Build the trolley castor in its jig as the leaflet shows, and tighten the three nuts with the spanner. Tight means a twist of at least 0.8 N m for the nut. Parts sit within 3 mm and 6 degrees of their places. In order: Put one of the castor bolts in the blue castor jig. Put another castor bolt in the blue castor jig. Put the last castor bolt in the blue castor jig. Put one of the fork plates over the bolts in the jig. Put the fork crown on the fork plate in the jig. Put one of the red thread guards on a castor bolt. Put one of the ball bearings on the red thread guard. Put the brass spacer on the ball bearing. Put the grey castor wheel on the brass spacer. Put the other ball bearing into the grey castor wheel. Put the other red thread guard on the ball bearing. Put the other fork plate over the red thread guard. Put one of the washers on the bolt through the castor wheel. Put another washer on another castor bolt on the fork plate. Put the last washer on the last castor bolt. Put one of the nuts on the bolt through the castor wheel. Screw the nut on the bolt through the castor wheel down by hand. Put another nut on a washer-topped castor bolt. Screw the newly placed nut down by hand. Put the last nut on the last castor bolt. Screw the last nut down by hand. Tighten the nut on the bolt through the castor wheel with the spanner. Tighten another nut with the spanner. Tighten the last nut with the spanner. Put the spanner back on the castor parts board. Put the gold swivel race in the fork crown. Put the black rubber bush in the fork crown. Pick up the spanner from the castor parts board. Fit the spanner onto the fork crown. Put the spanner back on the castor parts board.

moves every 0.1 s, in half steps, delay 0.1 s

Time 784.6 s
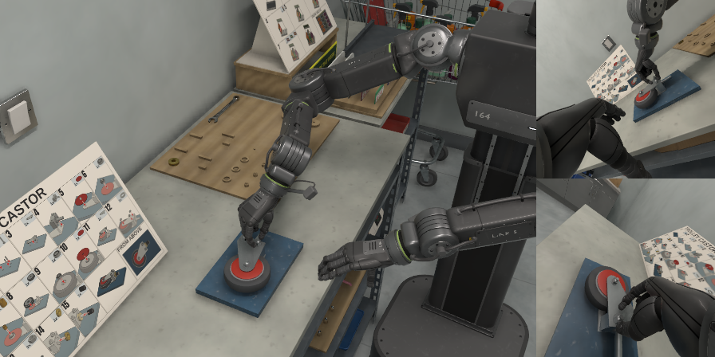C537 R493716478500600500419500441008t508526605i517554605m506538558r491534552l482534547e527673567 L537705441471596503595529490080t513510603i518411604m503410605r489410602l476412586e643649439

Rt500500499i500499500m500500501
Rt501499500i498500500m500499504r500499502l500500501
Rt502499500r500499504
Rt502498500i498501500l500500501
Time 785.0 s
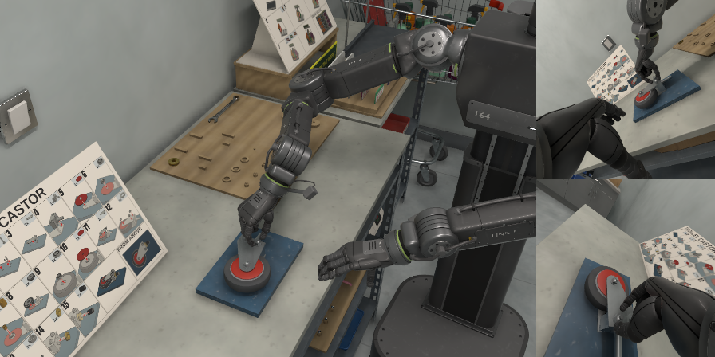C537 R493716478500600500419500441009t511524604i514554605m506537560r492534553l482534547e527673567 L537705441471596503595529490080t513510603i518411604m503410605r489410602l476412586e643649439

R504500502l500500501
R504504502l500500501
Rl500500501
Rl501499502
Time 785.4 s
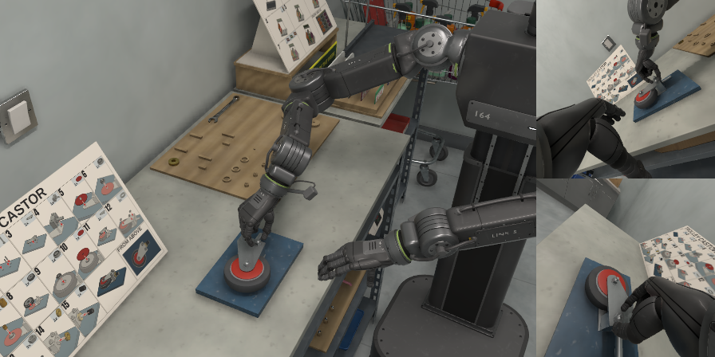C537 R493717478500600500419500441010t512523604i513555605m506537562r492533555l481534548e527673567 L537705441471596503595529490080t513510603i518411604m503410605r489410602l476412586e643649439

hold
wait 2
Rt500504500i500495500
hold
Rt500504500i500495500
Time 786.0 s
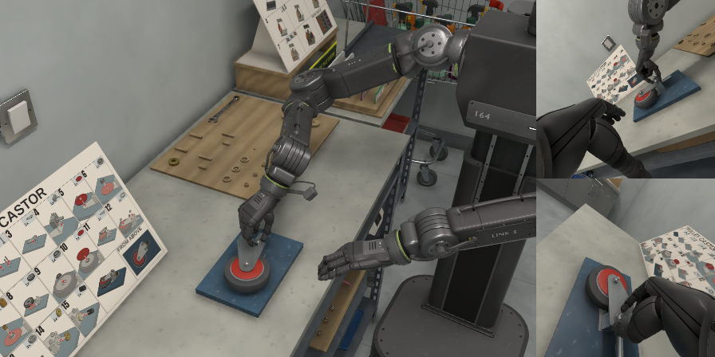C537 R493717478500600500419500441007t512525604i513553605m506537562r492533556l482533550e527673567 L537705441471596503595529490080t513510603i518411604m503410605r489410602l476412586e643649439

Rt500503500i500495500
Rt500501500i500497499
Rt501507498i501492497m500500499r500501498l500500499
Rt501512496i502488495m500500497r500500497l500500498
Rt501512496
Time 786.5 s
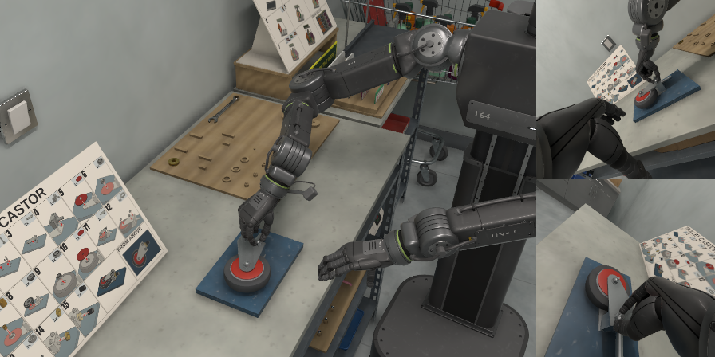C537 R493717478500600500419500441003t512527604i513549605m506537561r492534555l482533549e527673567 L537705441471596503595529490080t513510603i518411604m503410605r489410602l476412586e643649439

Rt501513496i502487496m500500497r500500498l501500498
Rm500500497r500500498l501500498
Rt501505499i501494498r500500498
Rt500505498i501493497m500500497r500500498l500500498
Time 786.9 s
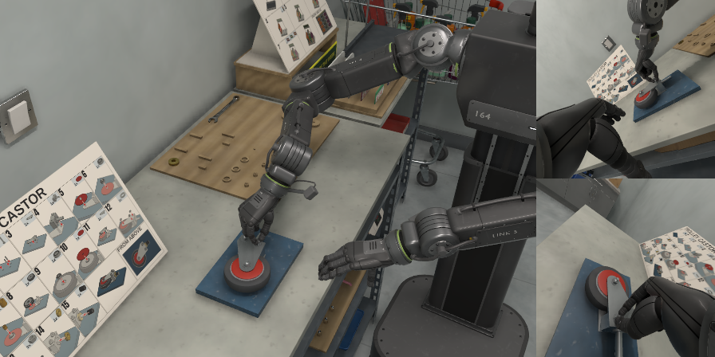C537 R493716478500600500419500441000t513531603i514546605m506537557r492533552l483533547e527673567 L537705441471596503595529490080t513510603i518411604m503410605r489410602l476412586e643649439

R501504501499500499500t500508498i501491497r500501498
Rt501509497
Rt501511497i502490496r500501499l500501499
Rt501513496i502488495m500500499r500501498l500501499
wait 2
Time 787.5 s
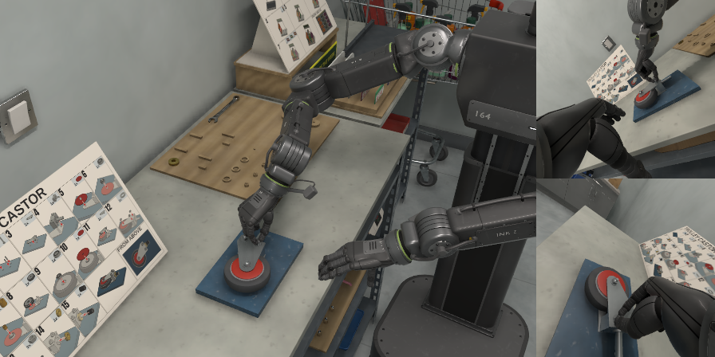C537 R493716478500600499419500441000t513531604i514545605m506537554r492535549l482534544e527673567 L537705441471596503595529490080t513510603i518411604m503410605r489410602l476412586e643649439

Ri502487495m500501499r500501499l500501499
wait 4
Rt501508497i502493497m500500501r500500501l500500501
Rt500496500i500504500m500500502r500500502
Rt499495500i501505500r500499502l500499502
Rt496497500i503503500m500500502r500499502
R504502502t493500500i506500500m500500502
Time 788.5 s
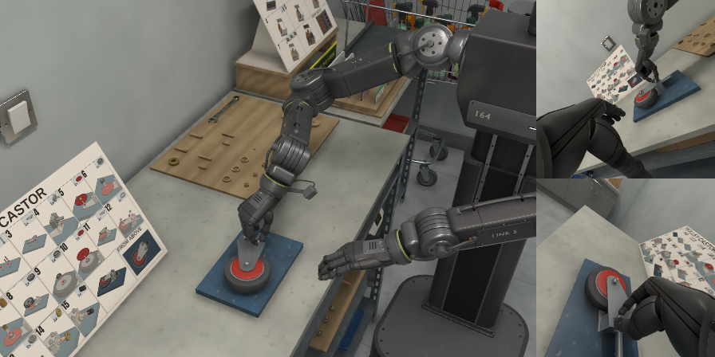C537 R493716478500600499419500441002t513528604i514547605m506538555r492535549l482535545e527673567 L537705441471596503595529490080t513510603i518411604m503410605r489410602l476412586e643649439

Rt492503500i507497500r500500501l501500501
Rt495505500i504495500m500500502r500500501
Rt502508499i500492498r500500501l500500501
Rt508513498i495487496r500500501l500500501
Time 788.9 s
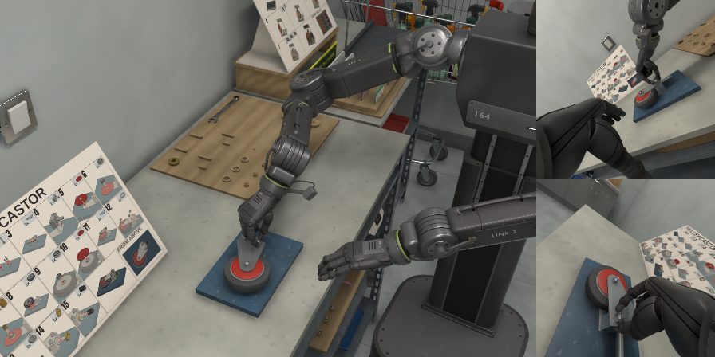C537 R493717478501600500419500441001t505529604i522547605m506538557r492535551l482534546e527673567 L537705441471596503595529490080t513510603i518411604m503410605r489410602l476412586e643649439

Rt512516496i495485494
Rt513511497i496490496r500500501
Ri499493497
Rt506507497i501495498m500500501
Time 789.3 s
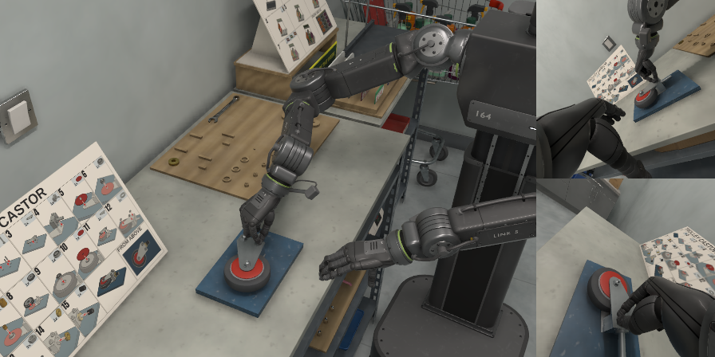C537 R494716478500600499419500441000t513535604i515541604m506538558r492535552l482534547e527673567 L538705441471596503595530490080t513510603i518411604m503410605r489410602l476412586e643649439

Rt504510496i500493497l500500501
Rt504511495i500491496
R497502505501502501500t503513494i500489495
Ri500488494
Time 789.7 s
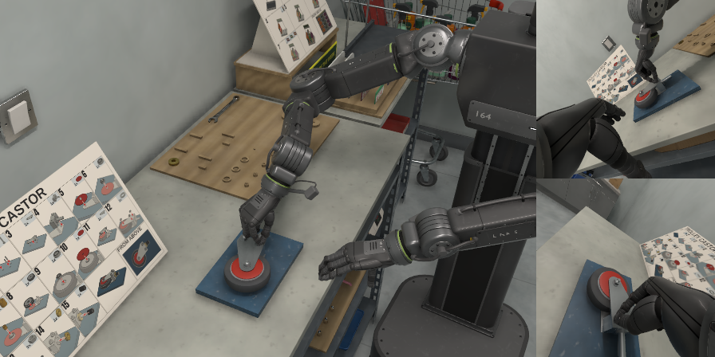C537 R494716478501600499419500441000t516533604i516541604m506538559r492535552l482534548e527673567 L537705441471596503595530490080t513510603i518411604m503410605r489410602l476412586e643649439

Rt502514494i500488494
hold
Rt497495501i497506501
Rt497492501i497508501
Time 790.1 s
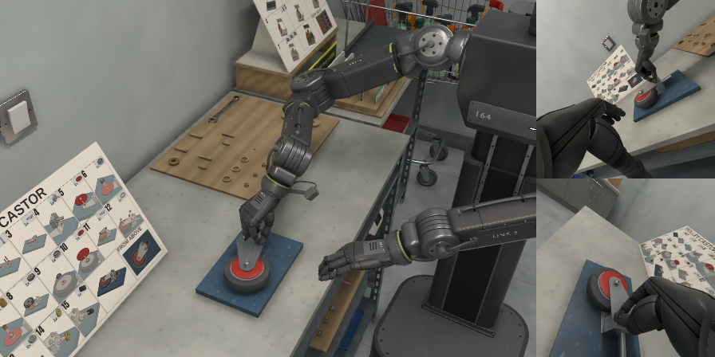C537 R494716477500600499419500442000t518535603i515541604m506538559r492535552l482534548e527674567 L537705441471596503595530490080t513510603i518411604m503410605r489410602l476412586e643649439

Rt498493500i498509501
Rt496495500i500508501
R497500508t493499500i504506502
Rt490502500i506503502
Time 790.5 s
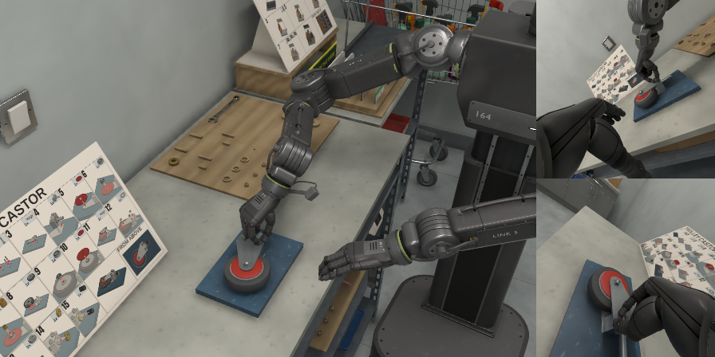C537 R494716478500600499419500442001t513527604i515544603m506538559r492535552l482534548e527674567 L537705441471596503595530490080t513510603i518411604m503410605r489410602l476412586e643649439

Rt492504500i506501502
Rt498506500i502497500
Rt506510498i497491497
Rt511514497i495485495
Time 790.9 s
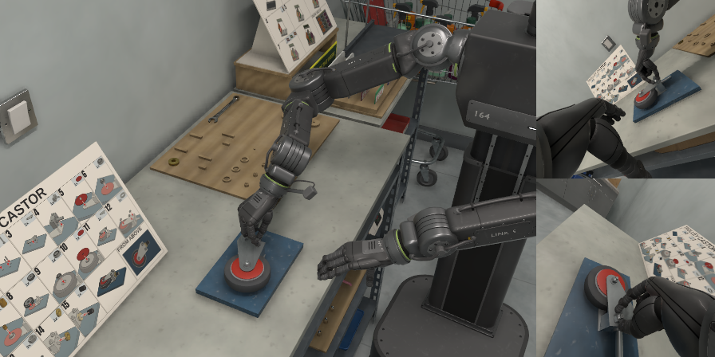C537 R493717479500600500419500442000t505530604i521545605m506538559r492535552l482534548e527673567 L537705441471596503595529489080t513510603i518411604m503410605r489410602l476412586e643649439

Rt514511498i496488496
hold
Ri496490495
Rt509509497i497490495
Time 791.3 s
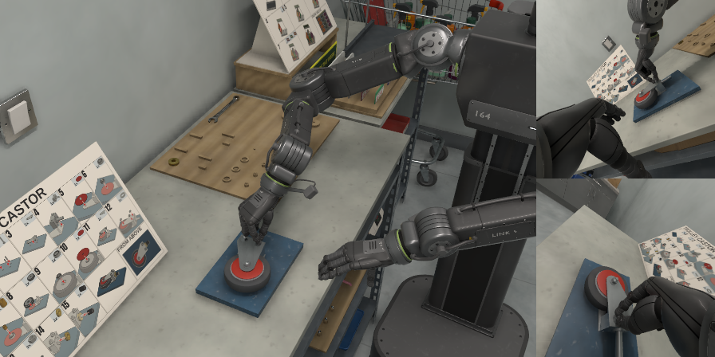C537 R494716479500600499419500442000t513532605i519542605m506538559r492535552l482534548e527673567 L537705441471596503595529490080t513510603i518411604m503410605r489410602l476412586e643649439

hold
Ri497492496
R500502503i498493496
Rt503510496i499493497
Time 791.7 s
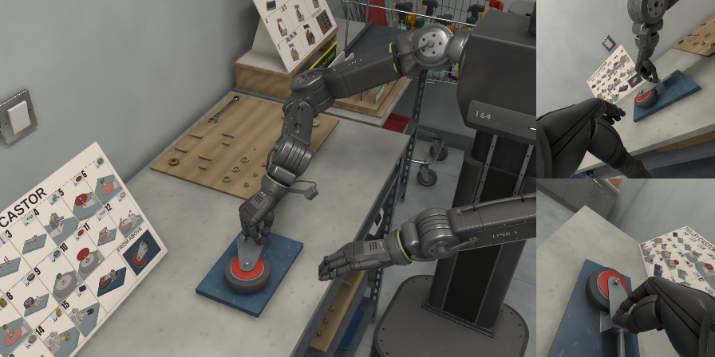C537 R494716478500600499419500442000t517532605i517540604m506538559r492535552l482534548e527673567 L537705441471596503595529490080t513510603i518411604m503410605r489410602l476412586e643649439

Ri500494497
Rt500513495i500491496
Rt496508497i500496498
Rt491500499i502503500
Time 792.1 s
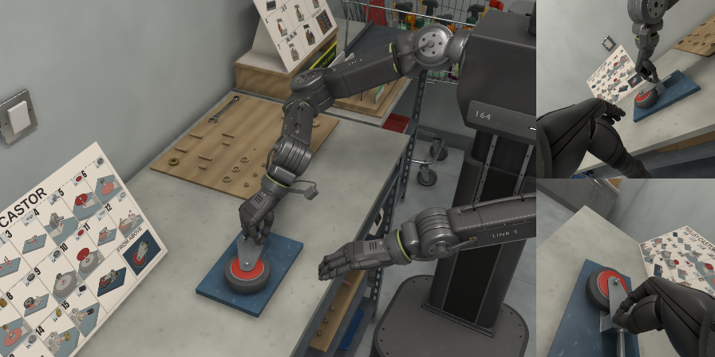C537 R494716478500600499419500442000t517533604i518541604m506538559r492535552l482534548e527673567 L537705441471596503595529490080t513510603i518411604m503410605r489410602l476412586e643649439

Rt489496500i503506501
Rt492496500i501507501
Rt498496499i499506501
Rt504497499i496504500
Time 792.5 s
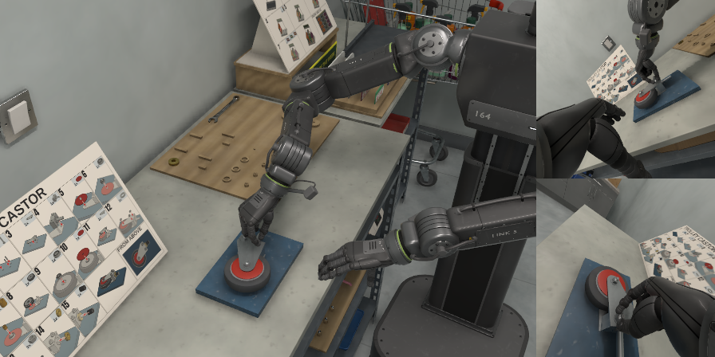C537 R493716479500600500419500442001t507528605i520547605m506538559r492535552l482534548e527673567 L537705441471596503595529489080t513510603i518411604m503410605r489410602l476412586e643649439

Rt506498500i495502500
Rt500501500i500500501
Rt501502501i498501501m500499503r500500502l500499501
Rt501502500i497501500m499499503r500499503l500499502
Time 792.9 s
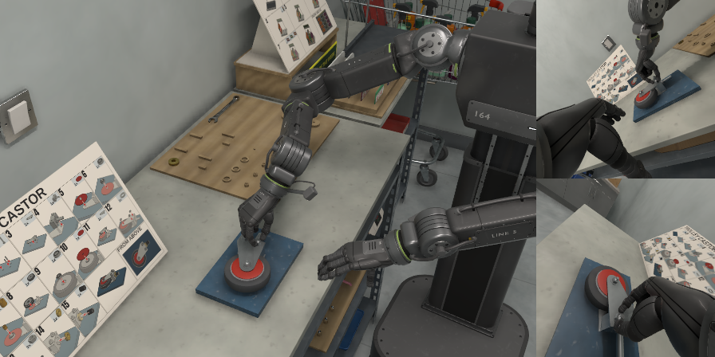C537 R493717478500600500419500442005t511526604i517550606m506538559r492535553l482534548e527673567 L537705441471596503595529490080t513510603i518411604m503410605r489410602l476412586e643649439

Rt503501500m499499503
R501486501t503496500i498506499
R503468503500502500500t502495500i498507499
R498462525500506500500i499505500
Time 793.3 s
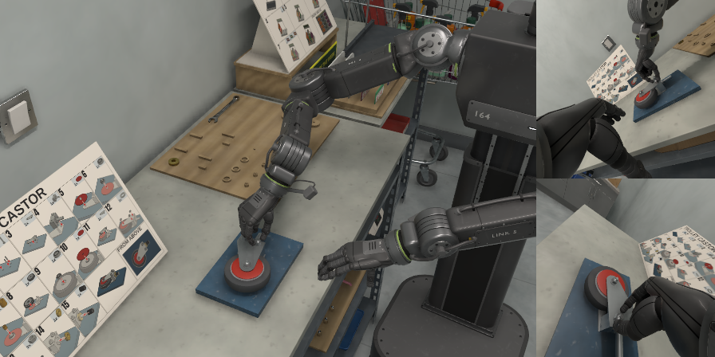C537 R493716479500600500419500442008t513525605i513554605m505537563r492534555l482533550e527673567 L537705441471596503595529490080t513510603i518411604m503410605r489410602l476412586e643649439

R495470561500512500500t499498500e491460548
R488484598500518500500t499500500i500499501e494440580
R485494625500524500500i500499500e498416598
R483502641500526500500e504388601
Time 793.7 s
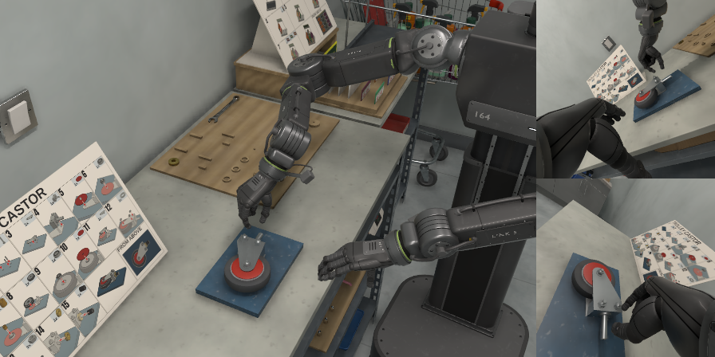C537 R491711490500600499414500449012t513522605i512557606m505537563r492534555l482533550e526667575 L537705441471596503595529490080t513510603i518411604m503410605r489410602l476412586e643649438

R480506646501528499500
R477508649503528500500
R472510647503528500500
R474508649501528499500e523360523
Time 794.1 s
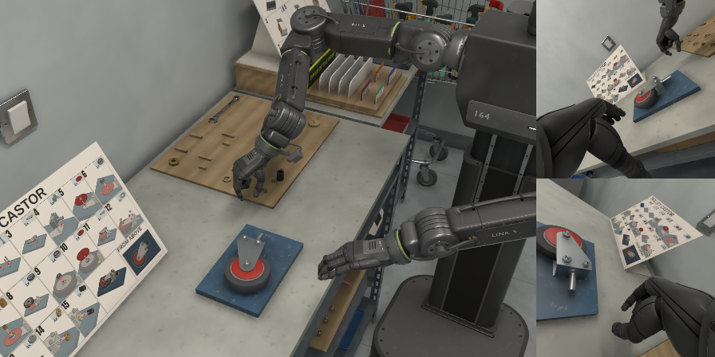C537 R487713515499600500407499464011t513522605i513556605m505537563r492534555l482533550e527643591 L537705441471596503595529490080t513510603i518411604m503410605r489410602l476412586e643649439

R475504650501528499500e527388516
R476502652501528499500e531410518
R481502653503530500500e530434516
R482504652503530500500e527450516
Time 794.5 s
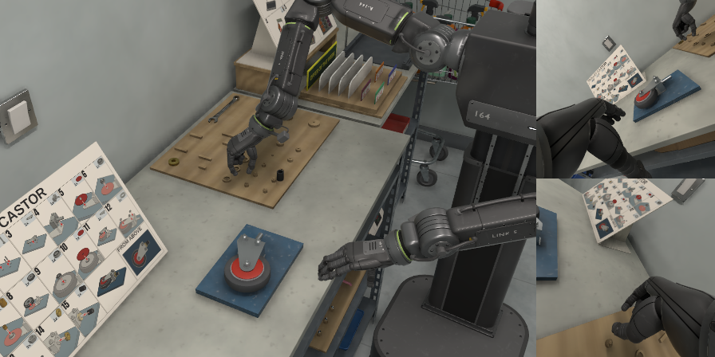C537 R482714541500600500402500480011t513522605i513556605m505537563r492534555l482533550e531621595 L537705441471596503595529490080t513510603i518411604m503410605r489410602l476412586e643649438

R482502649501528501500
R481502648501528501500
R481504648503528500500
R481506648501528499500
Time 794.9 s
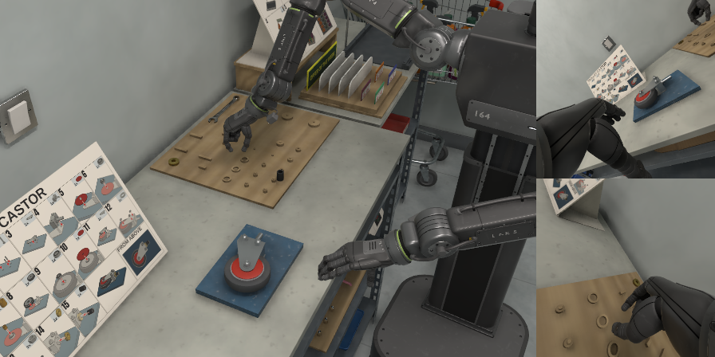C537 R478715568499600500400499497011t513522605i513556605m505537563r492534555l482533550e536613599 L537705441471596503595529490080t513510603i518411604m503410605r489410602l476412586e643649439

R481506648501528499500
R482506646501528501500
R484504648503528500500
R484504648503528500500
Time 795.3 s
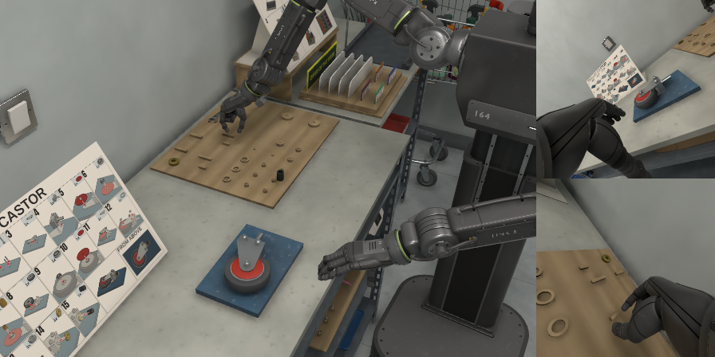C537 R474717594500600500401500515011t513522605i513556605m505537563r492534555l482533550e539612602 L537705441471596503595529490080t513510603i518411604m503410605r489410602l476412586e643649439

R482504646503530500500
R481506645501528501500
R481506645501528501500
R480512632503526500500
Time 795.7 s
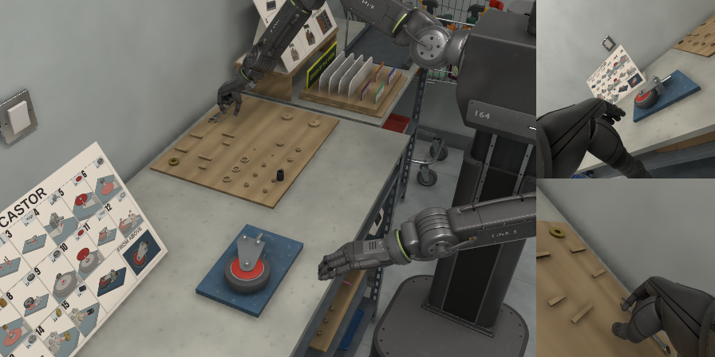C537 R470718620500600500405500532011t513522605i513556605m505537563r492534555l482533550e539616604 L537705441471596503595529490080t513510603i518411604m503410605r489410602l476412586e643649439

R481520615503524500500
R488532583503518500500
R494540551
R499532523503506503500
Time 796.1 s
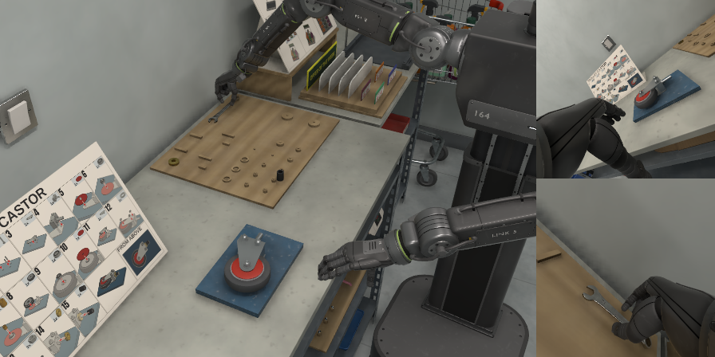C537 R467722639501600500410501544011t513522605i513556605m505537563r492534555l482533550e534625602 L537705441471596503595529490080t513510603i518411604m503410605r489410602l476412586e643649439

R501518507
hold
hold
R504500499
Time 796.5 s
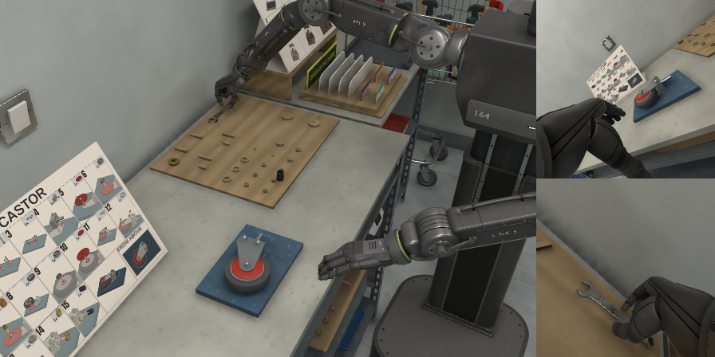C537 R466725641500600501411499545011t513522605i513556605m505537563r492534555l482533550e534631602 L537705441471596503595529490080t513510603i518411604m503410605r489410602l476412586e643649438

hold
Rt500498500i500503501
Rt500490502i500512502
Rt500479501i500523501
Rt500473499i500527498
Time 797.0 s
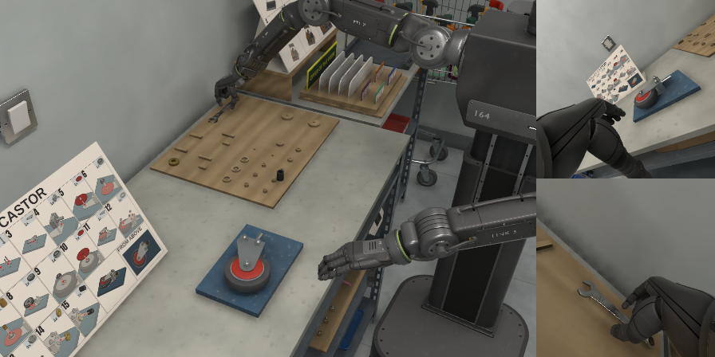C537 R466725640500600501411499545022t512516606i513565607m505537563r492534555l482533550e534631602 L537705441471596503595529490080t513510603i518411604m503410605r489410602l476412586e643649439

Rt500477497i500520496
hold
Ri500504499
hold
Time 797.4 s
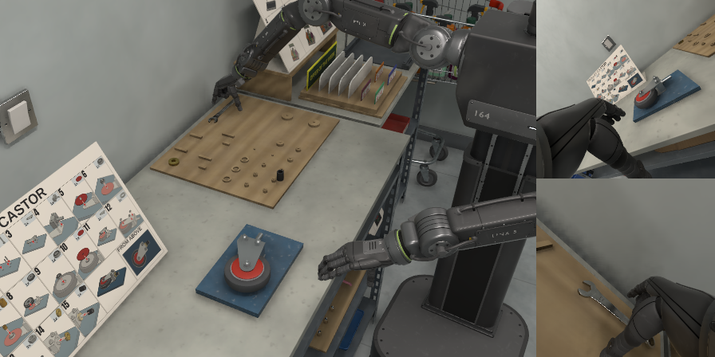C537 R466725640500600501411499545059t512490604i512587604m505537563r492534555l482533550e534631602 L537705441471596503595529490080t513510603i518411604m503410605r489410602l476412586e643649439

Rt500501500i500499500
R503498500500498500500t500506501i500493501
R500498500t500509499i500487494
R499498501t500512494i500485488
R497498503500498500500t500513488i500489488
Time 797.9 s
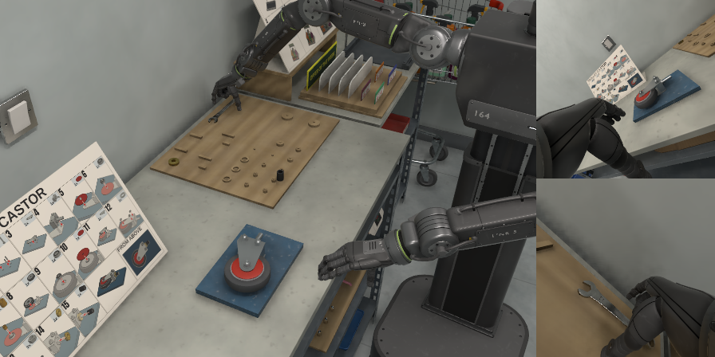C537 R466725640500600502411499545050t512496604i512579604m505537563r492534555l482533550e534631602 L537705441471596503595529490080t513510603i518411604m503410605r489410602l476412586e643649438

R497498503t500510488i501491493
R497498503t501511492i501490497
R497498503500498503500t501510497i501493499
R497498503t501508499i501495500
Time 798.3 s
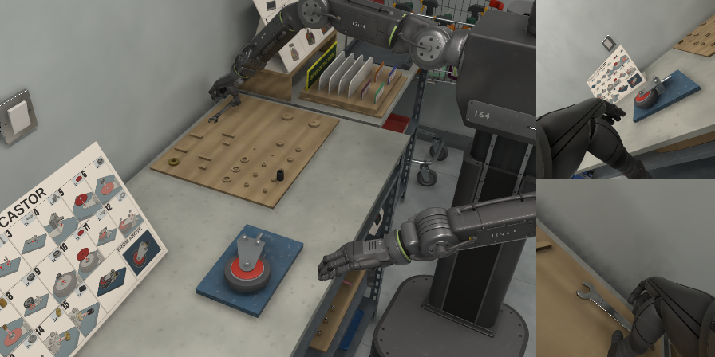C537 R465725641500600501410500544027t513511591i513564592m505537563r492534555l482533550e533632601 L537705441471596503595529490080t513510603i518411604m503410605r489410602l476412586e643649438

R496498504t500503500i500496500
R497498505500498500500
R498504504
R501514501t501503500
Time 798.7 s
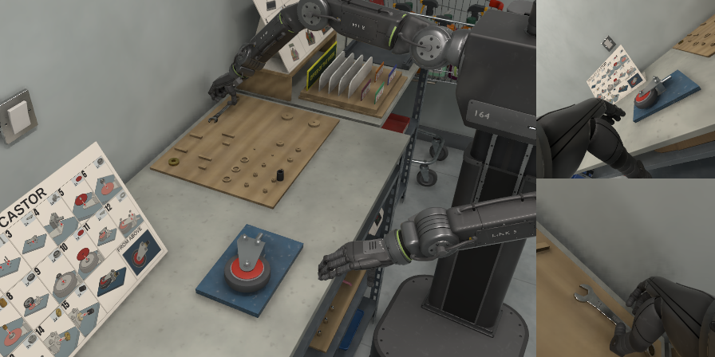C537 R464725641499600501410499543017t514518591i514558591m505537563r492534555l482533550e533633601 L537705441471596503595529490080t513510603i518411604m503410605r489410602l476412586e643649438

R504524502t500501499i500498499
R504530502t500499500i500500501
R504530499t500500499i500499500
R504524499t501505499i501495498m500500498r500500499l501500499
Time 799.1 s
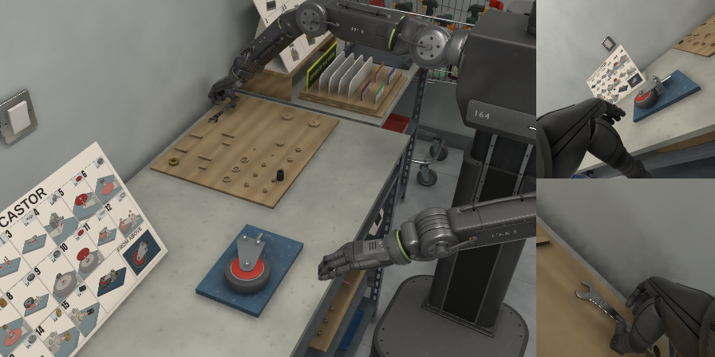C537 R463729642500600501410499543015t514519590i514557591m505537563r492534555l482533550e532637601 L537705441471596503595529490080t513510603i518411604m503410605r489410602l476412586e643649438

R504514499t500502500i500501500m501500500r499500500l501500500
Rt500501501i500502501
Rm500500501r500500501
hold
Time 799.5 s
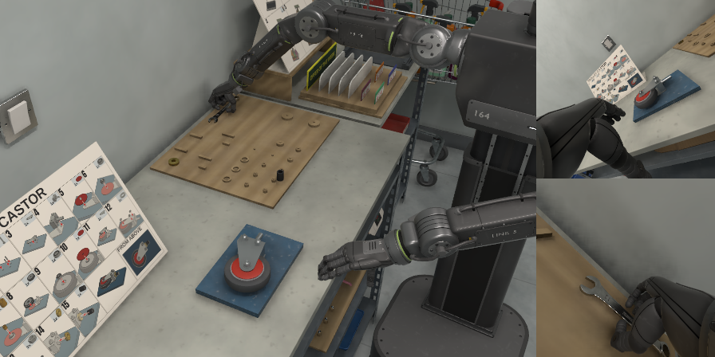C537 R463733641500600501410499543013t514521590i514557591m506537562r491534555l482533550e532641600 L537705441471596503595529490080t513510603i518411604m503410605r489410602l476412586e643649438

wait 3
R506500500
hold
hold
R506500500i499500500
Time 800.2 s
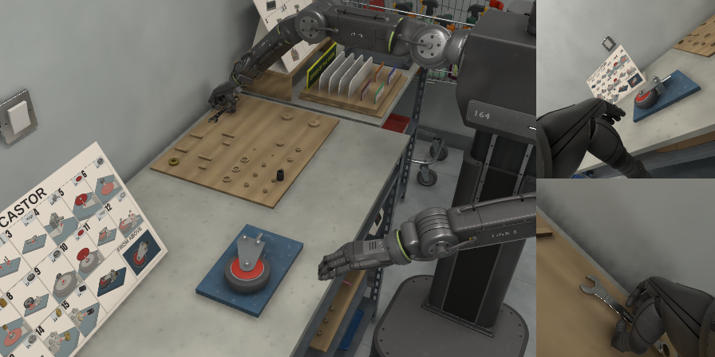C537 R463733642500600502410499543013t514521591i515558592m505537562r492534556l482533550e532641600 L537705441471596503595529490080t513510603i518411604m503410605r489410602l476412586e643649438

hold
hold
Rt500501500i500499500
Rt501505500i501495500
hold
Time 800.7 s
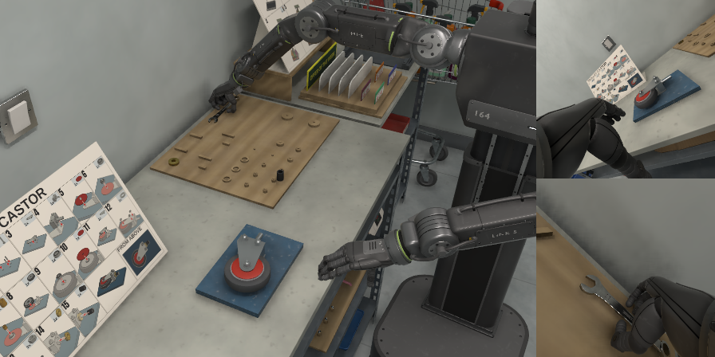C537 R464733642500600502410499543013t514522591i514557591m505537562r492534556l482533550e532641600 L537705441471596503595529490080t513510603i518411604m503410605r489410602l476412586e643649439

Ri500495500
Ri500495500
Rt500501500i501495500
Rt500502500
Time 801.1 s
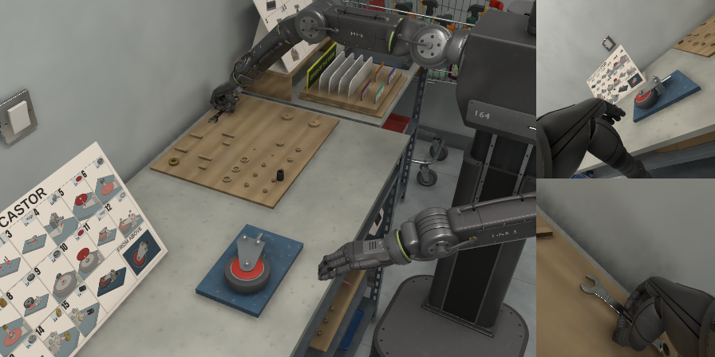C537 R464733642500600501410499543005t515526591i515551592m505536562r492534556l482533550e532641600 L537705441471596503595529490080t513510603i518411604m503410605r489410602l476412586e643649439

Rt500499500i500499500
Rt500501499i500498499r500500499
Rt500504498i500496498m500500497r500500498l500500498
Rt501505497i501495497r500500497
Rt500506498i501494498m500500497l500500498
Rm500500497r500500498l500500498
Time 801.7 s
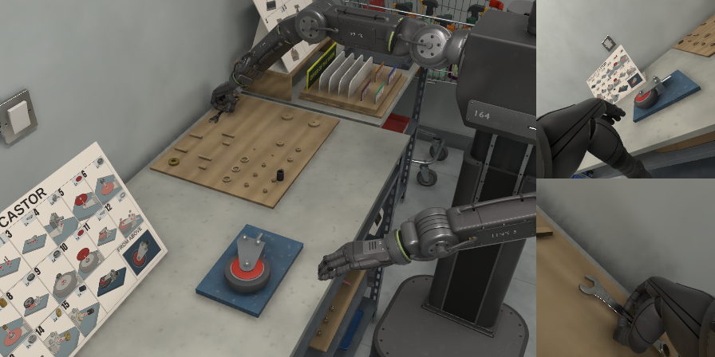C537 R464733642500600501410499543003t515527590i515549591m505537560r492533553l482533548e532641600 L537705441471596503595529490080t513510603i518411604m503410605r489410602l476412586e643649439

Rt500503499i500496499r500500498
Rm500500497r500500498l500500498
Ri501496498r500501498
hold
R506494500
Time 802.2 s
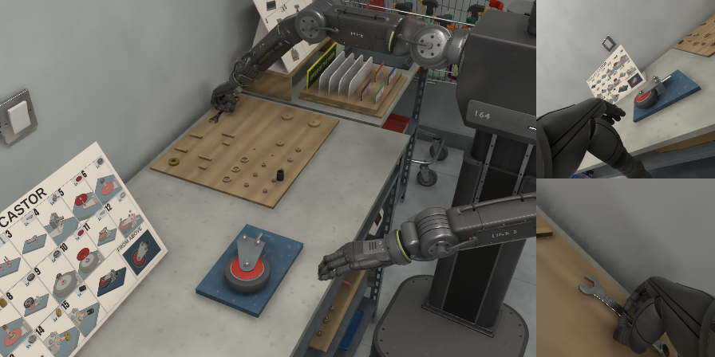C537 R464733642500600501410499543003t515527590i515548591m505537556r492534550l482533545e532641600 L537705441471596503595529490080t513510603i518411604m503410605r489410602l476412586e643649439

R504488499
R504476499
R507466496
R510454494t501505499r500501500l500501500
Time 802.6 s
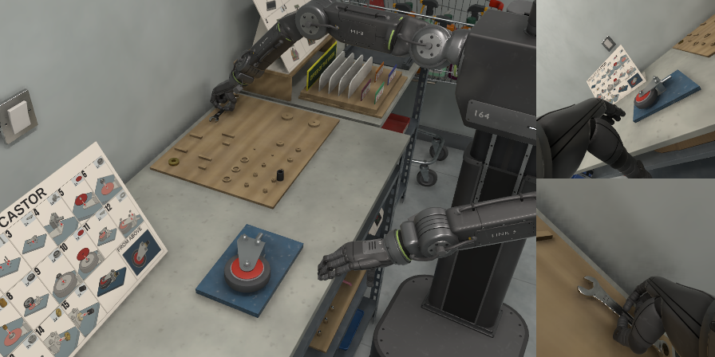C537 R464731641500600502410499543003t515527590i516548591m505537555r492534550l482533545e532639601 L537705441471596503595529490080t513510603i518411604m503410605r489410602l476412586e643649438

R513446488
R517438480t501506498i501494498m500501499r499501499l500501499
R519434470
R523436456i501494497m500501498r500501498l500501498
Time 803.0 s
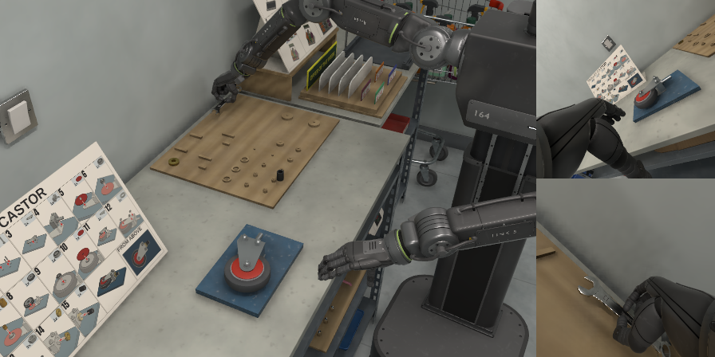C537 R465721639499600502410499543003t515527591i516548592m505537555r491535549l482534545e534628602 L537705441471596503595529490080t513510603i518411604m503410605r489410602l476412586e643649438

R525440446
R524446439
R522454438
R519464440
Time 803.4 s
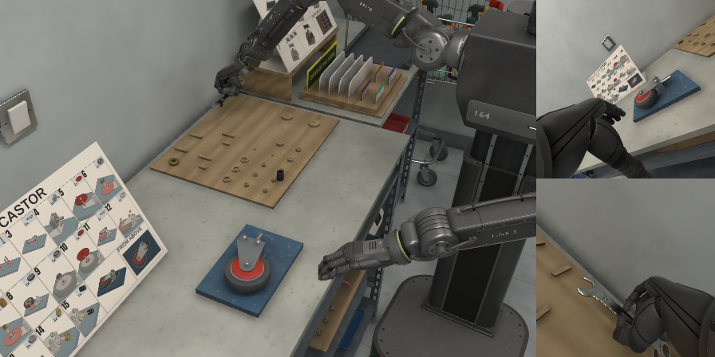C537 R469711629499600502410498543003t515527591i516548592m505538553r492536548l482535543e537614601 L537705441471596503595529490080t513510603i518411604m503410605r489410602l476412586e643649439

R519472446
R516476454
R512480463
R509486476
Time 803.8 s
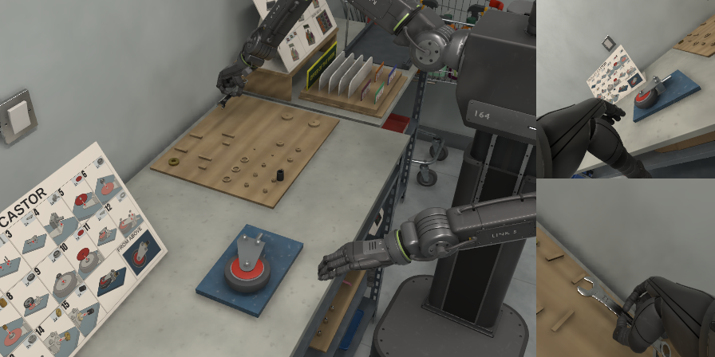C537 R471706620499600502410499543003t515527591i516548592m505538553r492536548l482535543e539606598 L537705441471596503595529490080t513510603i518411604m503410605r489410602l476412586e643649439

R506492489
hold
hold
hold
hold
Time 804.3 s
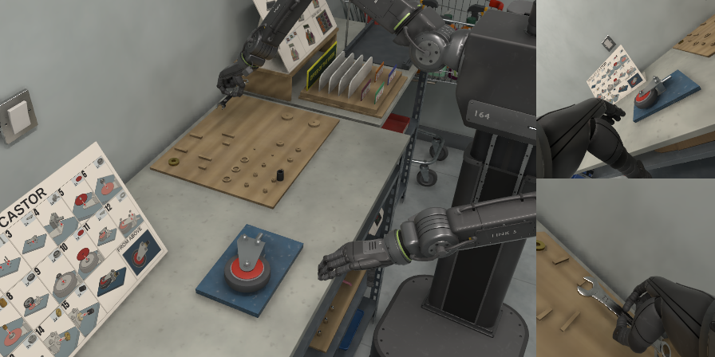C537 R472705618500600501410499543003t515527591i516548592m505538553r492536548l482535543e540604596 L537705441471596503595529490080t513510603i518411604m503410605r489410602l476412586e643649439

B502500500
B510501499
B522502498
B534503497
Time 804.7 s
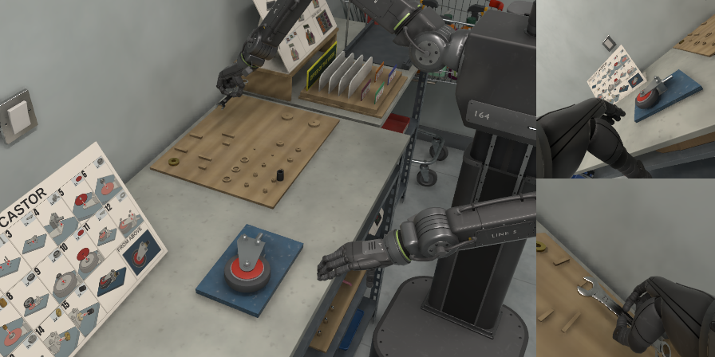C537 R471705616499600501410499543003t515527591i516548592m505538553r492536548l482535543e539604595 L536705440471596503595530489080t513510603i518411604m503410605r489410602l476412586e643649437

B543503496
B545503495
B541503496
B532502497
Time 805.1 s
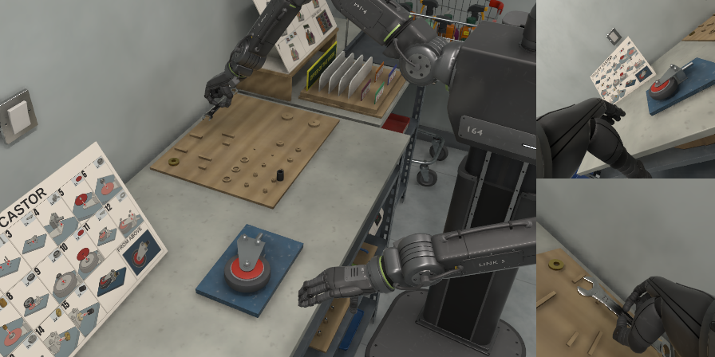C537 R463705601500600502410499544003t515527591i516548592m505538553r492536548l482535543e532604581 L526706423471596504595529488080t513510603i518411604m503410605r489410602l476412586e633649422

B520501498
hold
Rt501507496m500500499r500500499
hold
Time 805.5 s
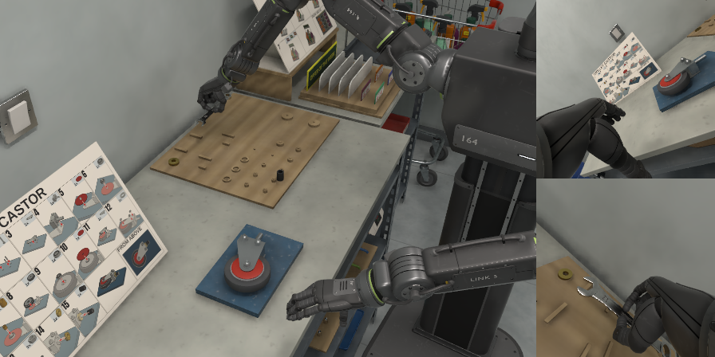C537 R460705596500600502410499544003t515527591i516548592m505538553r492536548l482535543e528604574 L522705418471596504595529488080t513510603i518411604m503410605r489410602l476412586e628648413

R503498497
hold
hold
hold
